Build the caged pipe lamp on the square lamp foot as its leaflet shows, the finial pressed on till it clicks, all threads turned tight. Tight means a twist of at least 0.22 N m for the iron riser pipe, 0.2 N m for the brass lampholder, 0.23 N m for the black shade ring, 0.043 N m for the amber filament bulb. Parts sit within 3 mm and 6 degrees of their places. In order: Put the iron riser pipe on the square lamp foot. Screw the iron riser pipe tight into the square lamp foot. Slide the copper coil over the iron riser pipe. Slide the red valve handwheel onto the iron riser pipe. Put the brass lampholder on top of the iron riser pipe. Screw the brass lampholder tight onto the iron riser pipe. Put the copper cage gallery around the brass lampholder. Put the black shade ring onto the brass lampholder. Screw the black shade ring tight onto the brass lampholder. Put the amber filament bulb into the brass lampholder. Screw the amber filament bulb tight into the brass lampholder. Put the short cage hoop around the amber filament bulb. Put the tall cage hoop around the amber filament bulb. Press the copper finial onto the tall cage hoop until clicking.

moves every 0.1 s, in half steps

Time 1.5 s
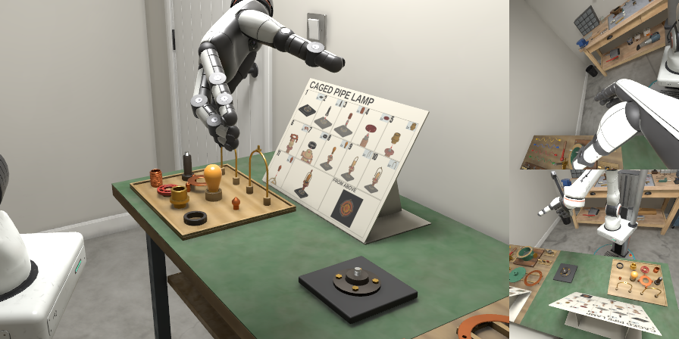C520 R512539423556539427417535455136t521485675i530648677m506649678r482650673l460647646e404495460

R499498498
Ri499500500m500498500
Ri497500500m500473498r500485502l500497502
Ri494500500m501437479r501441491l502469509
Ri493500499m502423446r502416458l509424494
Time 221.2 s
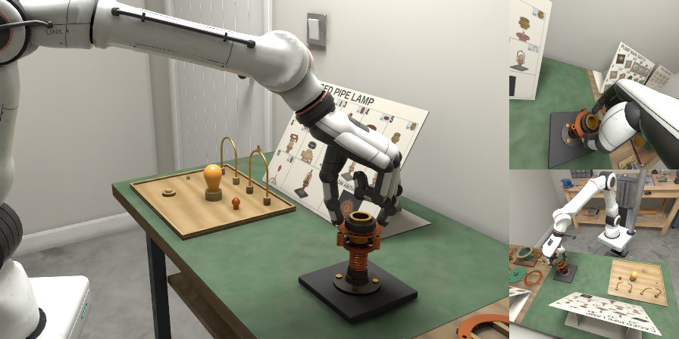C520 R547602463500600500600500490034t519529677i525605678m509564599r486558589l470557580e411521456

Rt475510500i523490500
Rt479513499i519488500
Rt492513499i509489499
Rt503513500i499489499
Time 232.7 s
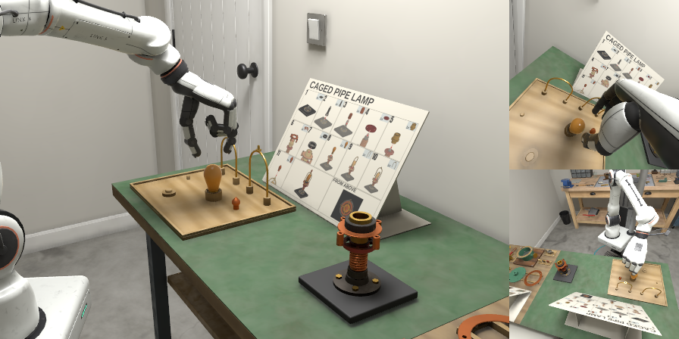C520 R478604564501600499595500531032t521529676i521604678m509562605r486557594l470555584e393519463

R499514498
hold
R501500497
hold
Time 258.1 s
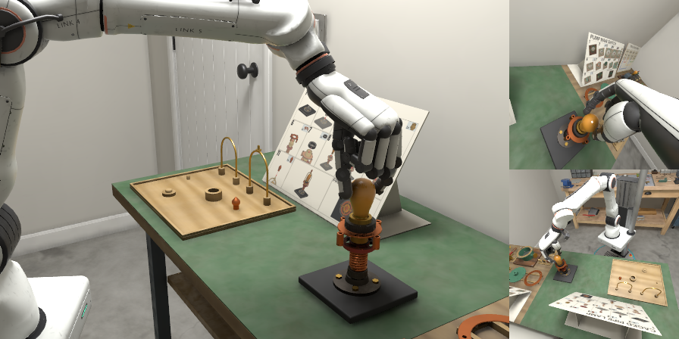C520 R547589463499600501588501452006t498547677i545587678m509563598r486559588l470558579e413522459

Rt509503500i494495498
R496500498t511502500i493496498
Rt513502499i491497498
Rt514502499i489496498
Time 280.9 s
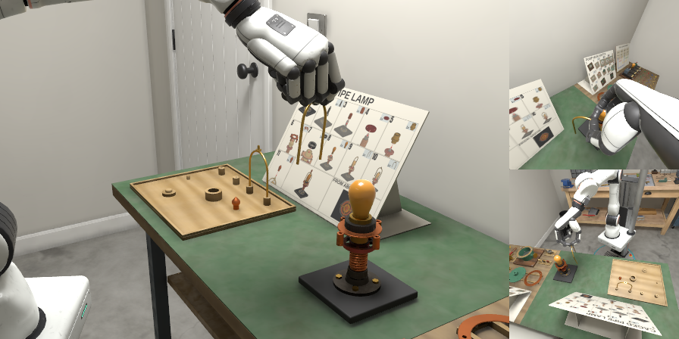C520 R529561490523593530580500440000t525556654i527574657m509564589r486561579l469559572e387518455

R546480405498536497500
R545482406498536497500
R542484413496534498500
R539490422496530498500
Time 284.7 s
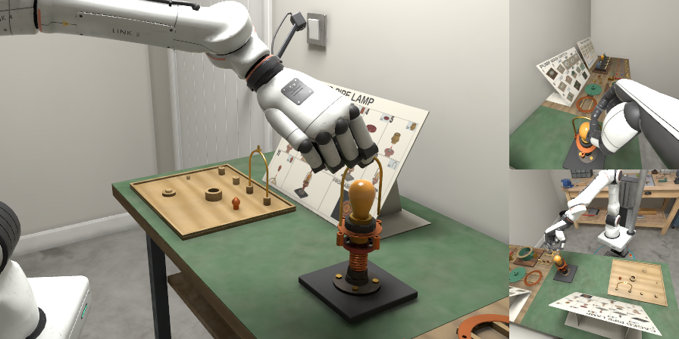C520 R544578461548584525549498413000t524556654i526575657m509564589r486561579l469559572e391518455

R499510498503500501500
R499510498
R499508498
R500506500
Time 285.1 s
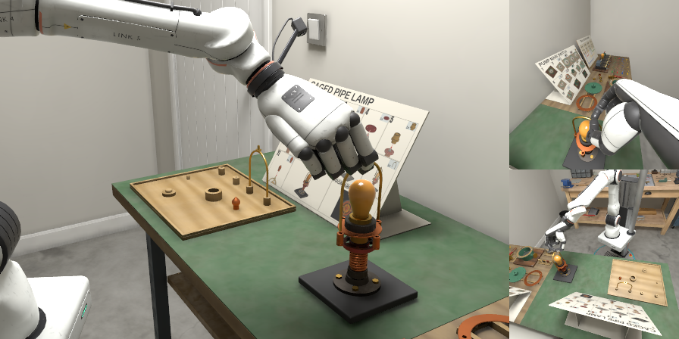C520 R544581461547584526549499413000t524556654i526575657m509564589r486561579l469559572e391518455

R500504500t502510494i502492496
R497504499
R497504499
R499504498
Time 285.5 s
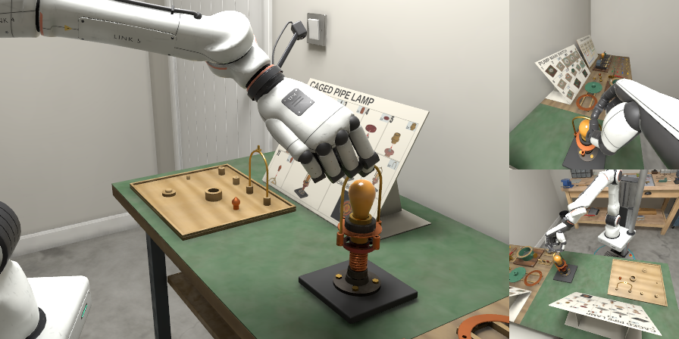C520 R544582461548584526549499413000t525556654i527575657m509564589r486561579l469559572e391518455

R499506498
R499508498
R497510499
R497510499
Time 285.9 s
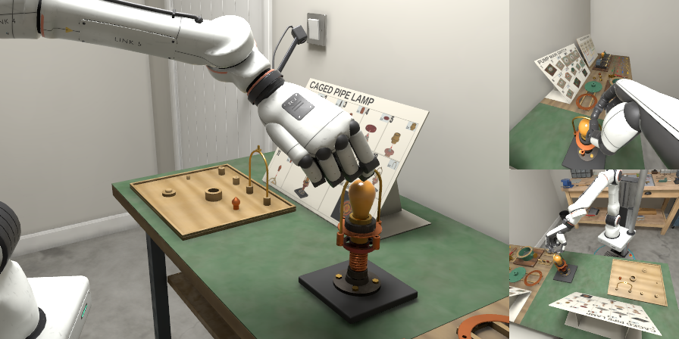C520 R544584461547584526549499413000t525556654i527575657m509564589r486561579l469559572e392518455

R500510500
R500510500
R499508498
R499506498
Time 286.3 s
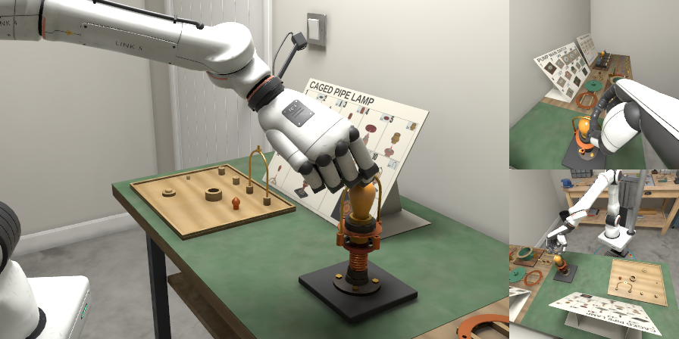C520 R544587461547584526549499413000t525556654i527575657m509564589r486561579l469559572e392518456

R499506498
R499498498
hold
hold
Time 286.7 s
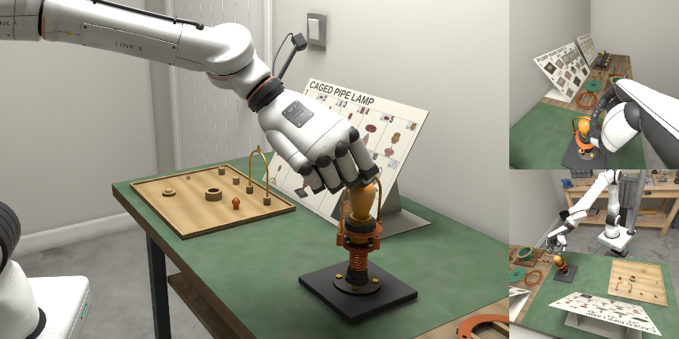C520 R544587461547584526549499413000t525556654i527575657m509564589r486561579l469559572e392518456

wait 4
Rt501508495i500494497
Rt500503498i500498499
Rt500499500i500501500
Rt500499500
R499500498t500498500i500502500
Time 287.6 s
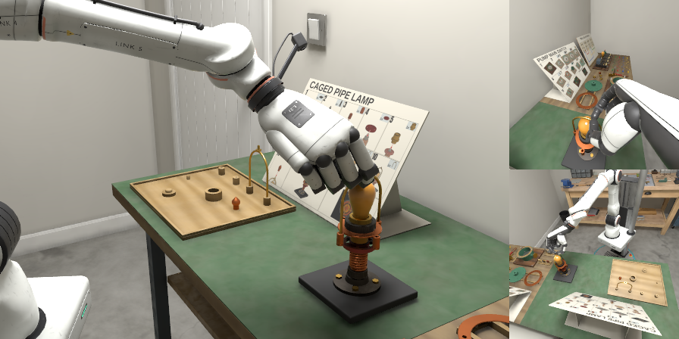C520 R544587461548584526549499413000t525555654i527575657m509564589r486561579l469559572e392518456

Rt500496500i500505500m500500502r500499501l500499501
Rt500491500i499510500m500499508r500498506l501498505
Rt500491500i498511500m500499508r500498505l500498505
Rm500500509r500498509l501498508
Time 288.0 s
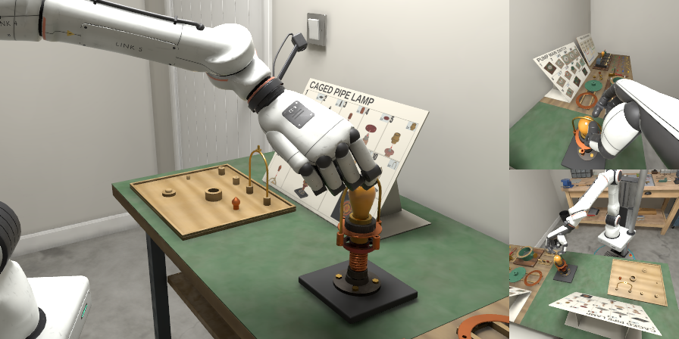C520 R544587460547584526549499413005t525547654i526585656m509563596r486559584l469557576e392518456

Rm500500508r500499506l500499505
Rm499499507r500500505l500500504
Rr500500503l501500502
Rm500500502r500500503l501499503
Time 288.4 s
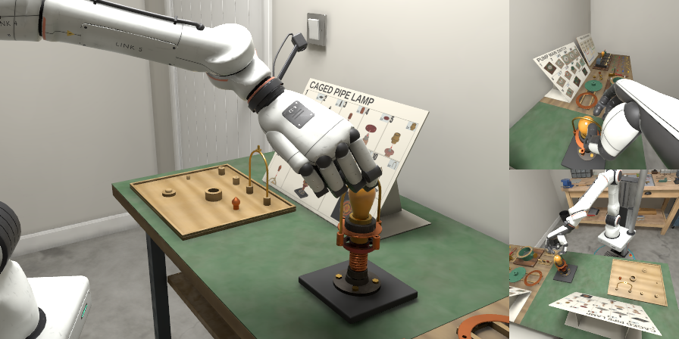C520 R544587460547584526549499413009t525545654i525588657m509562604r486558591l469556582e392518456

Rl501500502
Rm500500501r500499502l501500502
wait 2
R499472498
R497444502500496500500t500503500i500497500
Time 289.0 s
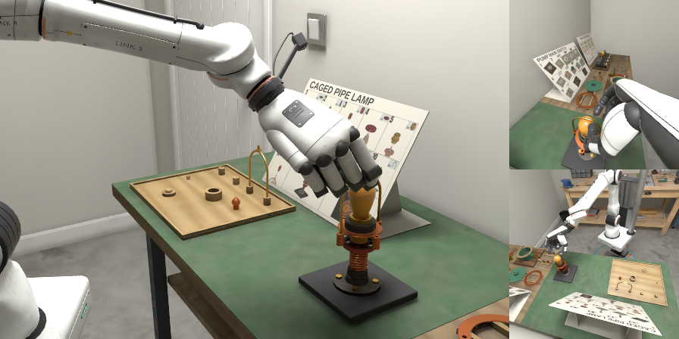C520 R544585460548584526549499413009t525545654i525588657m509562605r486557594l470556585e392518456

R486434526500486500500t500502500i500498499
R479442554499474503500t500505499i500495498m500500497r500500497l500500498
R475462570499466503500t500499500i500499500m500501500r499500500l500499500
R473484574499462503500t500502499i500496499m500500499r500500499l500500499
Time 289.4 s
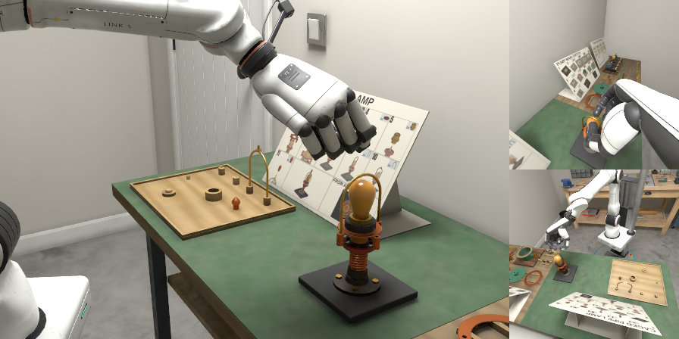C520 R540573471542585533563499422003t525548654i525585656m509561603r486557592l470556583e387518455

R472500575501462502500t500499501i500501501m500500502r500500502l500500501
R471506578500460500500t500501500i500498500m500500501r500500501
R471510578500460500500t500500501i500501501m500500502
R473512577501462502500
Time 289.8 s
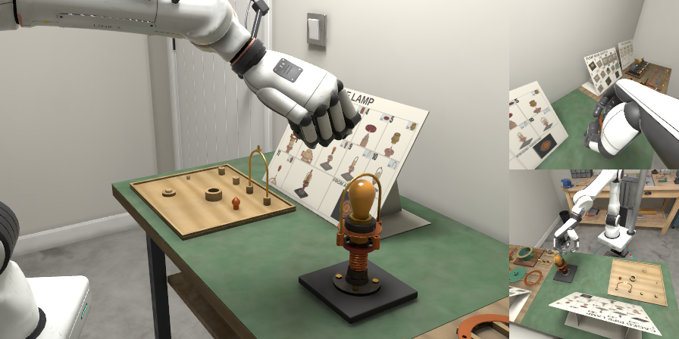C520 R534574488530586542583498444004t525548654i525585656m509561605r486557594l470556584e384518454

R473514577501462502500
R472516580501460502500
R472518580501460502500
R473518577501462502500
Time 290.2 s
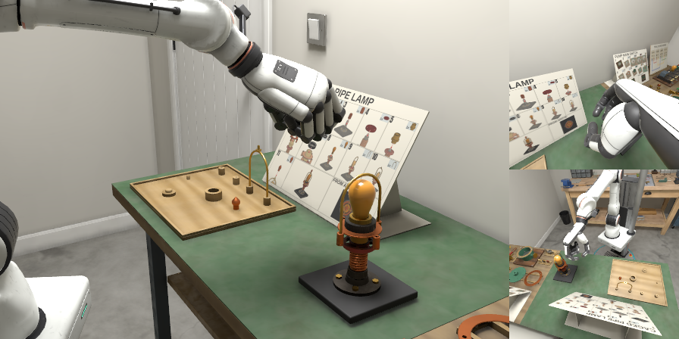C520 R528578506516587547595499469004t525548655i525586657m509561605r486557594l470556584e385518454

R472518580501460502500
R472518580501460502500
R473520581500460500500
R473522581500462500500
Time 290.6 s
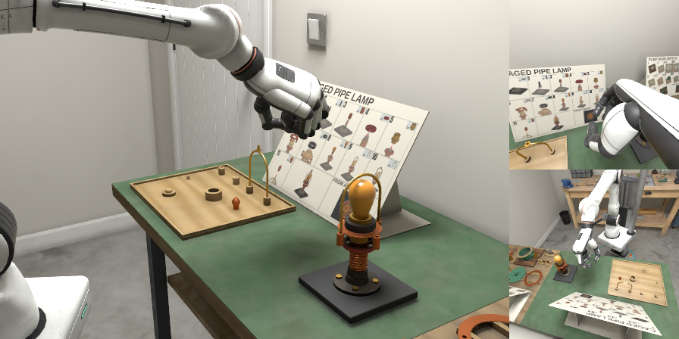C520 R521582524501588548600500498004t525548655i525586657m509561605r486557594l470556584e389518456

R473524581501462502500
R472524580501462502500
R471528581500462500500
R471530581502462499500
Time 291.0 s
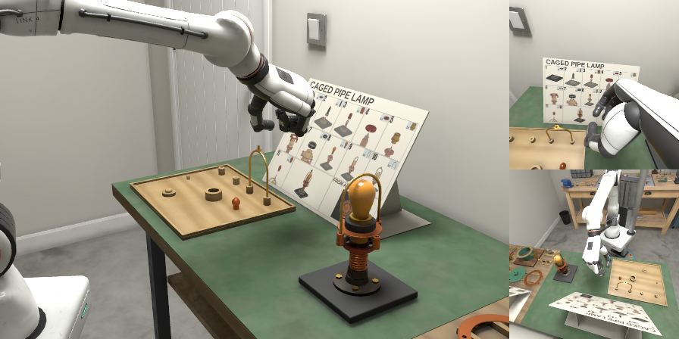C520 R515588542487589545596500526004t525548655i525586657m509561605r486557594l470556584e398519459

R474536579503464501500
R475540570501466502500
R484546547501478502500
R492542520503490501500
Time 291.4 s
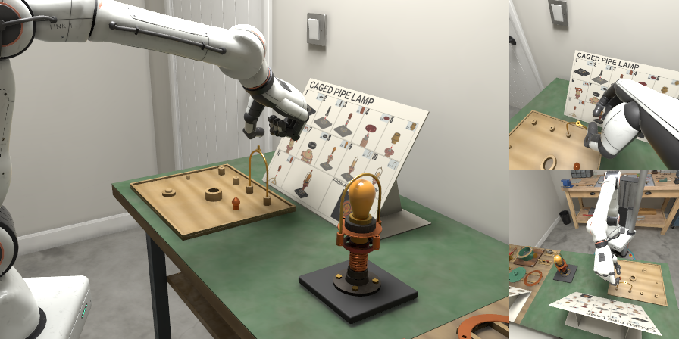C520 R510595556477589540588501548004t525548655i525586657m509561605r486557594l470556584e407521465

R497528502
R498512497
R499502498
R499500498
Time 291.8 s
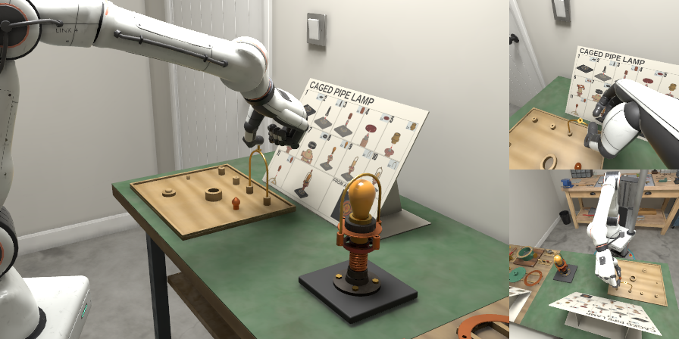C520 R510601557476588540587501550004t525548655i525586657m509561605r486557594l470556584e408521465

hold
hold
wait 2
R497508502
R495518506502500499500
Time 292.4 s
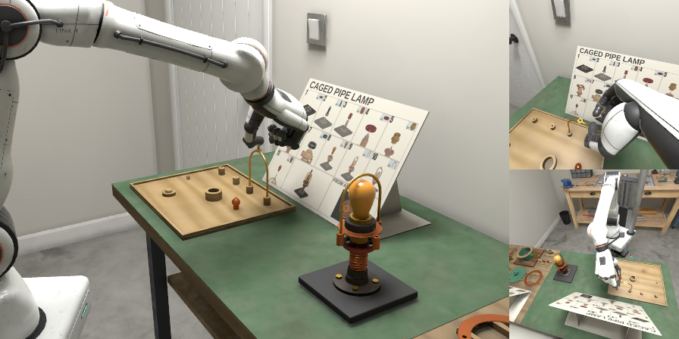C520 R510601557477588540587500549004t525548655i525586657m509561605r486557594l470556584e408521466

R494528509
R493530507
R493526507
R495520506
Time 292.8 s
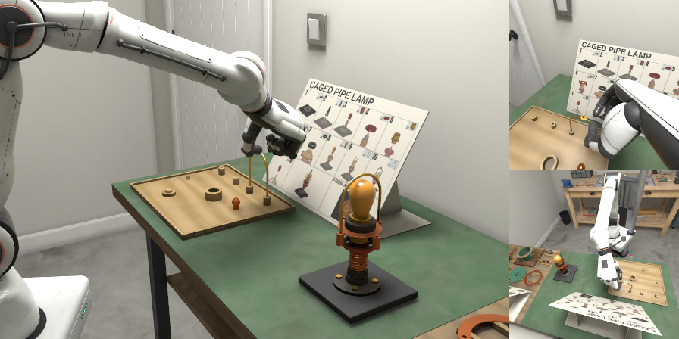C520 R509608560477588541587500549004t525548655i525586657m509561605r486557594l470556584e409522467

R493516505
R494512502
hold
R499500498
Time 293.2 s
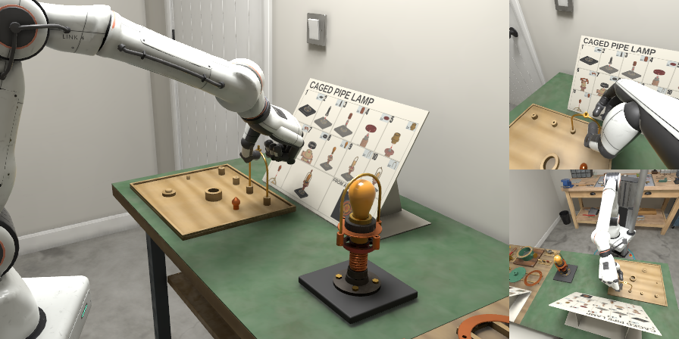C520 R508611561477588541587500549004t525548655i525586657m509561605r486557594l470556584e410522467

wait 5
R499496496
hold
hold
hold
Rt500505500i501495500
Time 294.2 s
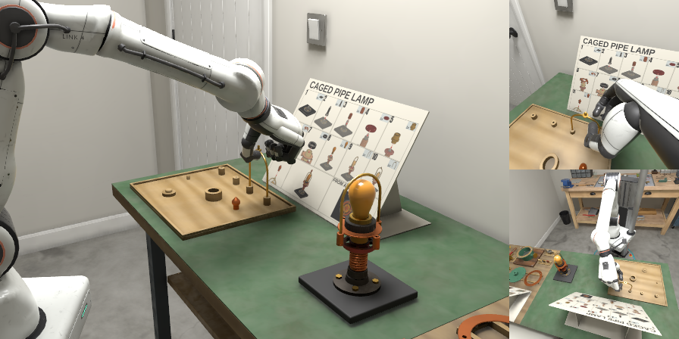C520 R508611561477588541587500549004t525548655i525586657m509561605r486557594l470556584e410522467

hold
Rt500505500i500495500
Rt500503500i500495500
Rt500503500i500495500
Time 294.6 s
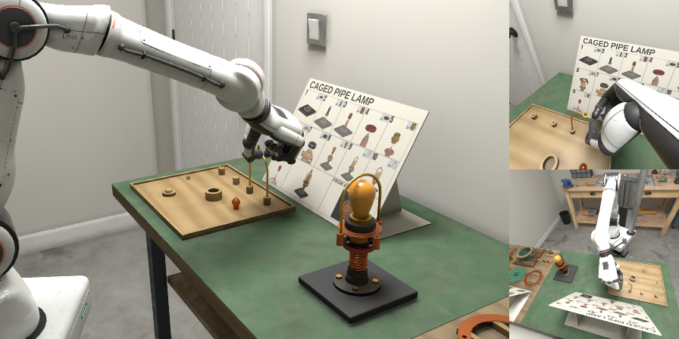C520 R508611561477588541587500549000t525553655i526581657m509561605r486557594l470556584e410522467

Rt500503500i501494500
Rt500504500
Rt499500500
Rt500503498i500496497m500501499r500500499l501500499
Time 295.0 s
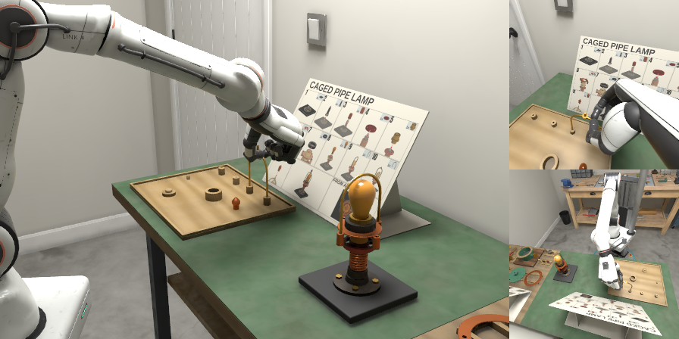C520 R508610561477588541587500549000t525556655i527576658m509561605r486557594l470556584e410522467

Rt501507496i501493495m500500496r500500496l501500496
Rt502511494i502490494m500499495
Rm500500495r500500496l501501496
Rm500500495r500500496l501501496
